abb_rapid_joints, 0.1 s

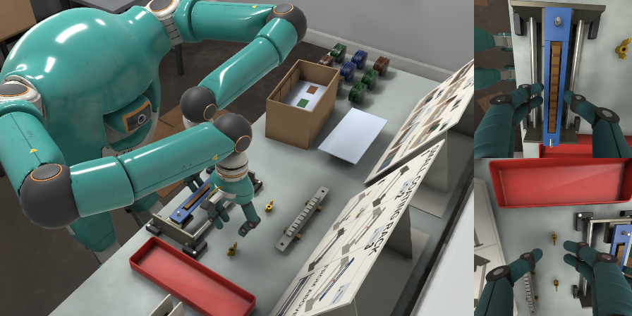R joints 116 54 -79 100 99 -88 -109, 501 -95 98, 1 -2 -100, -100 0 -1, 32, tips 0 -25 146, 12 24 147, -12 24 147. L joints 120 39 -83 114 -83 80 100, 371 -19 65, 0 0 -100, 100 -2 0, 30, tips 0 24 146, 12 -22 147, -12 -23 147. Torso joints 404. Base. Camera 867 -608 858, -42 61 -68, 83 56 -1
T_ROB_R: MoveAbsJ [115.7,54.4,-79.3,99.9,98.8,-87.8,-109.1], vmax, fine, tool0;
T_ROB_R: g_MoveTo 31.7;
T_ROB_R: Set_thumb [0.0,-24.7,145.5];
T_ROB_R: Set_index [11.5,23.9,146.8];
T_ROB_R: Set_middle [-11.5,24.1,146.8];
T_ROB_L: MoveAbsJ [120.4,38.9,-83.5,114.4,-82.8,80.1,99.6], vmax, fine, tool0;
T_ROB_L: g_MoveTo 29.6;
T_ROB_L: Set_thumb [0.0,24.2,145.7];
T_ROB_L: Set_index [11.5,-22.2,146.9];
T_ROB_L: Set_middle [-11.5,-22.8,146.6];
Set_torso [403.6];
Set_base [0.0,0.0,0.0];

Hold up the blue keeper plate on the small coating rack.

T_ROB_R: MoveAbsJ [115.6,54.4,-79.3,99.9,98.8,-87.8,-109.2], vmax, fine, tool0;
T_ROB_R: g_MoveTo 31.6;
T_ROB_R: Set_thumb [0.0,-24.7,145.4];
T_ROB_R: Set_index [11.5,24.3,146.6];
T_ROB_R: Set_middle [-11.5,24.2,146.7];
T_ROB_L: g_MoveTo 13.0;
T_ROB_L: Set_thumb [0.0,19.0,144.5];
T_ROB_L: Set_index [11.5,-16.4,145.8];
T_ROB_L: Set_middle [-11.5,-17.2,145.8];
